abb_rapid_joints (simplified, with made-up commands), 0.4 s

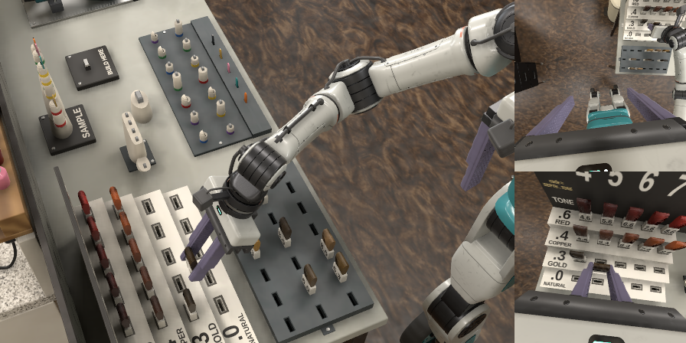R joints 38 38 -29 88 33 -81 32, 618 -349 885, 49 -9 -87, -18 -98 0, 33. L joints 145 8 -104 72 143 -103 64, 373 12 1297, 0 0 -100, 0 -100 0, 128. Torso joints 400. Camera 869 206 1991, -33 -48 -81, -83 56 1
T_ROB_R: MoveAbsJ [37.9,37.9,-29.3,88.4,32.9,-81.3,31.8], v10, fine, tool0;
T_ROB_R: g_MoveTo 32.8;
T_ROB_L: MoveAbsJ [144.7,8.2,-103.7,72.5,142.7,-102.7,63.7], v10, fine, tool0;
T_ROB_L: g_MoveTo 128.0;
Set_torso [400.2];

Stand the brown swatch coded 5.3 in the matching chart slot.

T_ROB_R: MoveAbsJ [40.8,35.2,-30.1,80.5,31.9,-77.3,28.9], v80, fine, tool0;
T_ROB_R: g_MoveTo 22.8;
T_ROB_L: MoveAbsJ [144.6,8.2,-103.7,72.4,142.8,-102.8,63.7], v10, fine, tool0;
